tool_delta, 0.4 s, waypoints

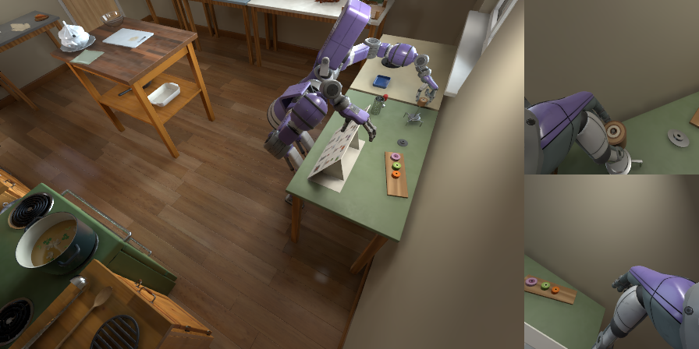R 327 736 718, 15 98 -9, 85 -17 -50, 96, tips 15 -12 123, 21 106 124, 4 106 125, -13 107 122. L 862 984 1183, -25 90 -36, -82 0 57, 25, tips 15 -18 124, 15 -72 125, 6 -44 67, -10 -41 59. Base. Camera 1119, -7 81 58, 100 8 0

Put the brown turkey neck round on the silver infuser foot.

L474500553500500500486t500494500i501506499m500500500r500500500 B500500500
